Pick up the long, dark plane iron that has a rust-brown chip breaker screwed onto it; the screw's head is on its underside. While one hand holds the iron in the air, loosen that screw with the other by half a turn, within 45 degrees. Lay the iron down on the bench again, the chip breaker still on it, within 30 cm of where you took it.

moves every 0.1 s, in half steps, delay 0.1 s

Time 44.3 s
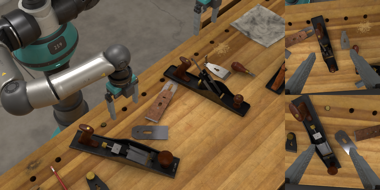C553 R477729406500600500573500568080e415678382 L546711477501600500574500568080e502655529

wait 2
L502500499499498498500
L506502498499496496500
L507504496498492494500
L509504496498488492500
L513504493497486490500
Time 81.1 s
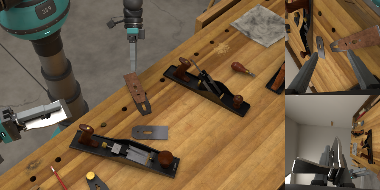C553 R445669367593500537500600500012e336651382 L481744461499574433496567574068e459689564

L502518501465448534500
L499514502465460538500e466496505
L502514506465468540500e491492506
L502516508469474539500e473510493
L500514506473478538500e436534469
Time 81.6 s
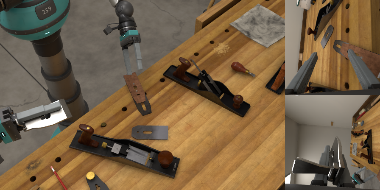C553 R445669367593500537500600500012e336651382 L482748461512551415443574536071e441691565

L497510503471480539500e422544456
L495512503462476545500e431542450
L498514507455472551500e441538447
L498514507454470553500
L500514506456470553500
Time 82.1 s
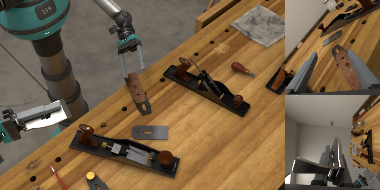C553 R445669367593500537500600500012e336651382 L481751463517526405413549498071e423702553

L500512506461474547500
L502510508467480540500
L502510506477486529500
L501506504486490518500
L501502502494494510500
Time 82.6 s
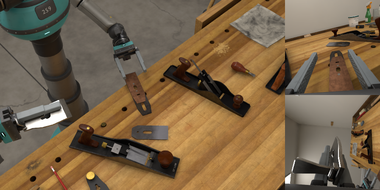C553 R445669367593500537500600500012e336651382 L482754464532504405405505468071e416708543

hold
hold
L501512487
L502522475500502500500
L503532464
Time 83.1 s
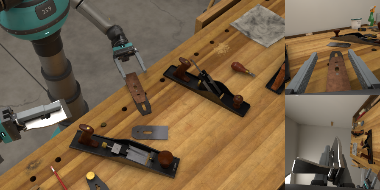C553 R445669367593500537500600500012e336651382 L482755464534503406406500466071e416708541

L504538460502502501500
L503536470
L500530485
L498522494
L499514498
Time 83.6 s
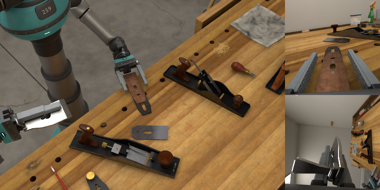C553 R445669367593500537500600500012e336651382 L483764456533503406406500467071e420714534

hold
hold
L500500500
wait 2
L500502500
L500506500
L500506500
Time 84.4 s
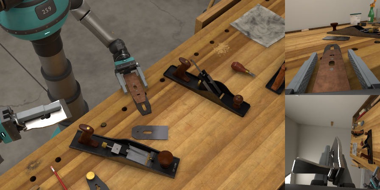C553 R445669367593500537500600500012e336651382 L483766455533504406406500467071e421715532

L500506500
L500508500
L500508500
L500506500
L500506500
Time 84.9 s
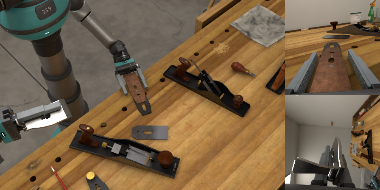C553 R445669367593500537500600500012e336651382 L483768455533503406406500467071e422716531

L500506500
L500500500
hold
hold
hold
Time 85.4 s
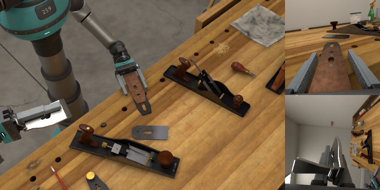C553 R445669367593500537500600500012e336651382 L483768455533503406406500467071e422716531

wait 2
L500498500
L500496500500500500460
L500498500500500500460
L500500500500500500460
L500500500500500500460
L500500500500500500460
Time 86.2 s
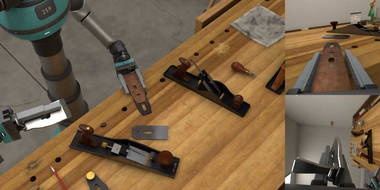C553 R445669367593500537500600500012e336651382 L483768455533504406406500467053e422716531

L500500500500500500490
L500500500500500500490
L500500500500500500490
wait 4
L500484500
R502500501 L502466499
R503500503 L504448493496500501500
R503500503 L508434481493500504500
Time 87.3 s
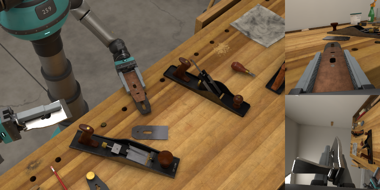C553 R445669367593500537500600500012e336651382 L483765455533504406406500467052e420714533

R502500501 L513422463488500509500
R502500501 L521416447481500515500
R505500503 L526412435477498516500
R505500503 L527410429478498518500
R503502503498500499500 L527410429476500521500
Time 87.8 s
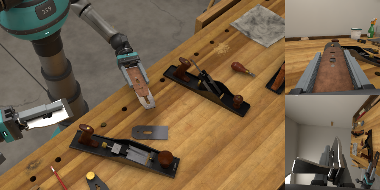C553 R446669368593500537500600500012e337651381 L487744444533496406407486467052e421713536

R505502503 L527408431475500521500
R508502506495500495500 L527408431471502524500
R513504509490500492500 L525408431468506529500
R525508516479498485500 L524406434465512534500
R540512525469498477500 L525404436463514539500
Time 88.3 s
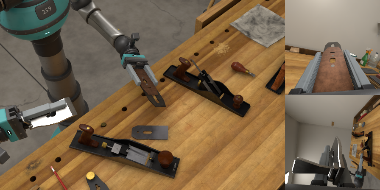C553 R448670369593498537504600495012e338651381 L495719424534481408413457477052e432718531

R550516532461498471500 L525404436461514539500
R553520538454498467500 L523404436461514539500
R556520539451498463500 L523404436461516539500
R561518542451498463500e561530480 L525404436461516541500
R570514546456500468500e569528480 L525406438461516541500e531504413
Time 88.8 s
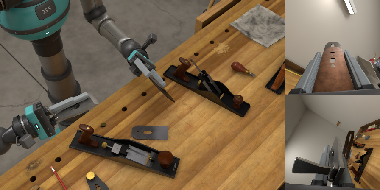C553 R462674378590487542531586460012e350657375 L501692407532460414435425510052e447723515

R579508550464500472500 L524408440463514539500e523502407
R576500546477500483500 L521420447467512533500
R566490541490500494500 L517430454472512528500
R549488529 L512450468479508522500
R532492519 L507466480485504514500
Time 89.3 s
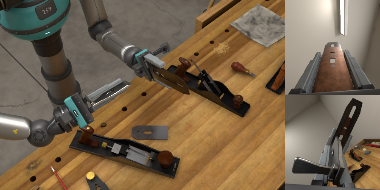C553 R482676390586481547547564440012e368664371 L508669391537446425466417544052e452722492

R515496509 L504484491493502506500
hold
L500498500500500500500
L498498501
hold
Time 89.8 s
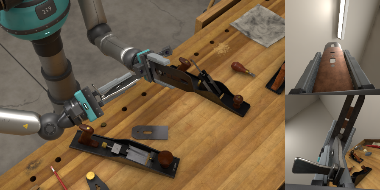C553 R487675393586482547547564439012e371664371 L509665389539443427473418550052e452721486

hold
R512494497499496502500
R523488492497494505500
R532486489498492507500
R536486488498492507500
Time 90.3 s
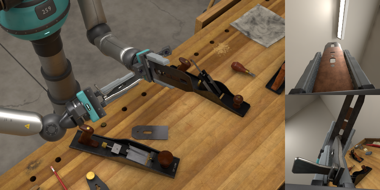C553 R489674392585483549547565440012e374663371 L509665389539443427473417550052e452721486

R531488494497494505500
R523494502
R514498505
R507500504
R503500503
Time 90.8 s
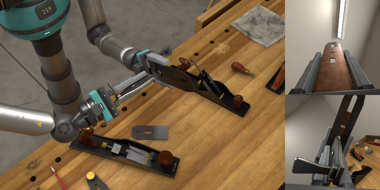C553 R496671391584487553548565441012e383660371 L509665389539443427473417550052e452721486

hold
hold
hold
R501500502
R502500501
R505500503
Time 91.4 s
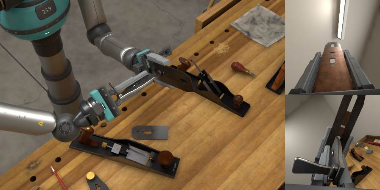C553 R497672391584487553547565441012e383660371 L509665389539443427473418550052e452721486

R505500503
R503500503
R503498503
R505498503
R505500503e508494500
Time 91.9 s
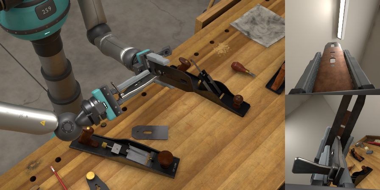C553 R498672392584487553548565441012e384660371 L509665389539443427473418550052e452721486

R503500503
R503500503
R505498503
R505498503
R503500503
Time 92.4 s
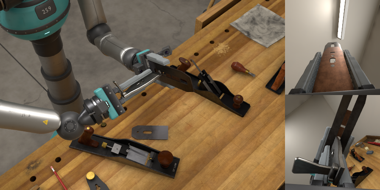C553 R499672393584487553548565441012e386659371 L509665389539443427473418550052e452721486

R503500503
R505500505
R500500500
L498498499
hold
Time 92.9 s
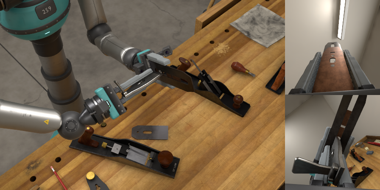C553 R500672393584487553548565441012e386660371 L509665389539444427473417550052e452721486

hold
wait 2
R503498503
R505500505
R505502505
R505504503
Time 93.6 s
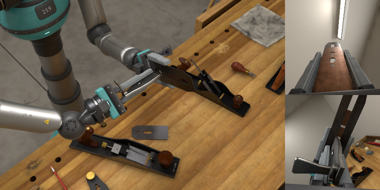C553 R500672393584487553548565441012e386660371 L509665389539444427473417550052e452721486

R504506501
R506506498
R504506501
R504506499
R504506499
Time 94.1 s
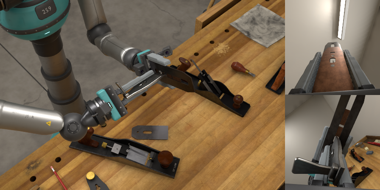C553 R501673392584487553548565441012e387661371 L509665389539444427473417549052e452721486

R503508497
hold
hold
hold
R499504504
R498502509
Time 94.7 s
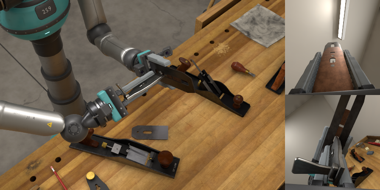C553 R501673392583486554548565442012e388661371 L509666389539444427473417549052e452721486

R499502511
R502500508
R505500505
R507500504
hold
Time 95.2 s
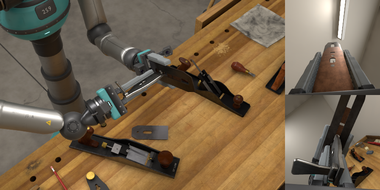C553 R500673393584487553548565441012e387661371 L510665389539444427473417549052e452721486

R505500505
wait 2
R505502505461502479500
R507502502422504456500 L495498497502500501500
R510504499407504444500e522510505 L497502495515502511500
R510504499404500440500e526506506 L499506490533504522500
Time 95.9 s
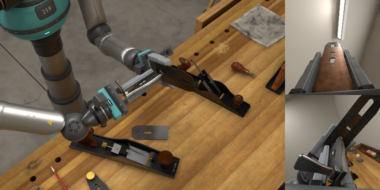C553 R501673393582488556557531424017e388663372 L510665389540444427473417549052e452721486

R510504499399500438500e528506505 L499512490545504530500
R510506497394498435500e526502506 L499518490555504537500
R510506497394498435500e524496504 L496520491553504536500
R508506500399496439500 L495520495545504530500
R507504502431498458500 L493512496530502521500
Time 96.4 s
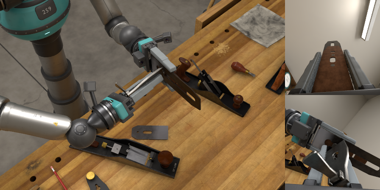C553 R502673392575496566549437440026e394664373 L511668386546481413494402518052e468719492

R507502502464500481500 L493508498520502513500
L493504498
L500498500
hold
hold
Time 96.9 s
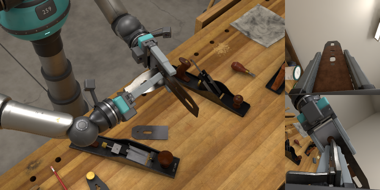C553 R503674393574501567540419457011e395663373 L510670386546495411502400506052e474716491

hold
R495498497
R488498495
R483500492
R482502488
R482506478
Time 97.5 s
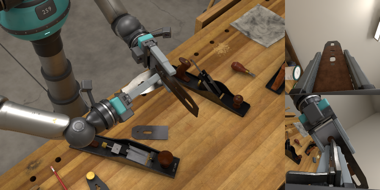C553 R501674391574502567540419457011e393663373 L510670386546495411502400506052e474716491

R481510468
R481512466
R484512469
R488510476
R492506486
